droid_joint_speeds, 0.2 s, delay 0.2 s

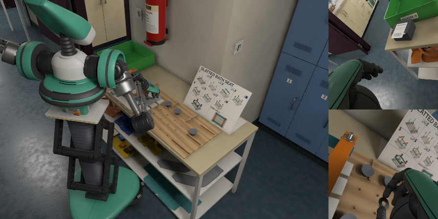R joints -26 30 -1 136 -10 -91 69, 311 -332 151, 1 -1 -100, 62 -79 1, 8, tips 17 30 107, 18 63 108, 7 44 66, -10 41 59, -21 41 53. L joints 28 123 -54 139 58 -25 55, 329 379 281, 0 0 -100, -100 -1 0, 96, tips 15 12 123, 21 -106 124, 4 -106 125, -13 -107 122, -28 -104 102. Torso joints 370. Base. Camera -1022 -634 1220, 75 13 -65, 18 -98 2

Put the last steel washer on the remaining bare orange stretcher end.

[0.48, -0.14, -0.71, 0.04, -0.27, -0.31, -0.16, 1.00, 0.000, 0.000, 0.000, 0.000, 0.000, 0.000, 0.000, 0.000, 0.000, 0.000, 0.000, 0.000, 0.000, 0.000, 0.000, 0.00, 0.00, 0.00, 0.00, 0.00, 0.00, 0.00, 0.00, 0.000, 0.000, 0.000, 0.000, 0.000, 0.000, 0.000, 0.000, 0.000, 0.000, 0.000, 0.000, 0.000, 0.000, 0.000, 0.000, 0.000, 0.000, 0.00]
